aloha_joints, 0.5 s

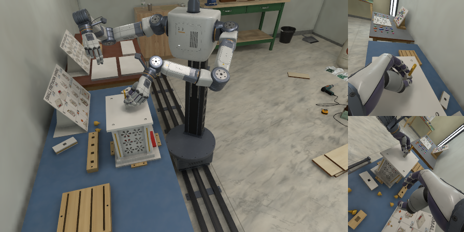R joints 52 67 -18 98 97 -94 -25, 500 -380 388, 0 0 -100, 64 77 0, 42, tips 15 18 124, 24 75 126, 6 75 125, -10 40 66, -22 40 59. L joints 66 7 -69 89 12 -76 128, 667 -116 302, 46 -64 -61, -81 -59 1, 11, tips 16 -35 124, 22 -61 125, 4 -62 125, -13 -56 121, -27 -59 109. Torso joints 766. Base. Camera 1380 422 895, -72 -30 -63, -38 93 -1
[1.149, 0.123, -1.208, 1.551, 0.201, -1.328, 2.239, 0.12, 0.016, -0.035, 0.124, 0.022, -0.061, 0.125, 0.004, -0.062, 0.125, -0.013, -0.056, 0.121, -0.027, -0.059, 0.109, 0.905, 1.163, -0.319, 1.716, 1.694, -1.636, -0.431, 0.44, 0.015, 0.018, 0.124, 0.024, 0.075, 0.126, 0.006, 0.075, 0.125, -0.010, 0.040, 0.066, -0.022, 0.040, 0.059, 0.766, 0.000, 0.000, 0.000]

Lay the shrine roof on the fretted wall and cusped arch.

[1.138, 0.131, -1.236, 1.546, 0.187, -1.307, 2.265, 0.00, 0.019, -0.051, 0.118, 0.021, -0.049, 0.121, 0.004, -0.057, 0.123, -0.013, -0.056, 0.121, -0.027, -0.059, 0.109, 0.908, 1.163, -0.319, 1.717, 1.695, -1.638, -0.430, 0.44, 0.015, 0.018, 0.124, 0.024, 0.075, 0.126, 0.006, 0.075, 0.125, -0.010, 0.040, 0.065, -0.021, 0.040, 0.058, 0.765, 0.000, 0.000, 0.000]
